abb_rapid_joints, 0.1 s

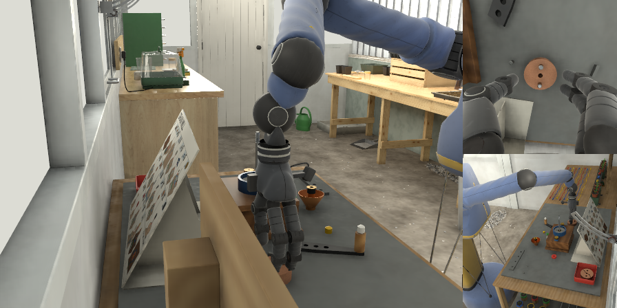R joints 108 -1 -118 73 -68 25 77, 855 152 74, 0 0 -100, 5 100 0, 83, tips 0 -53 177, 15 52 179, -15 52 178. Torso joints 593. Base. Camera 1203 888 487, -33 -91 -27, -94 34 -1
MoveAbsJ [108.0,-1.0,-117.6,73.2,-68.0,25.0,77.4], vmax, fine, tool0;
g_MoveTo 82.8;
Set_thumb [0.0,-53.3,176.7];
Set_index [15.2,52.1,178.6];
Set_middle [-15.2,51.9,178.3];
Set_torso [592.6];
Set_base [0.0,0.0,0.0];

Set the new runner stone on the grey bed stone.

MoveAbsJ [106.9,-0.9,-117.9,73.1,-67.4,24.1,77.0], vmax, fine, tool0;
Set_thumb [0.0,-52.8,176.7];
Set_index [15.2,52.5,178.6];
Set_middle [-15.2,52.8,179.1];
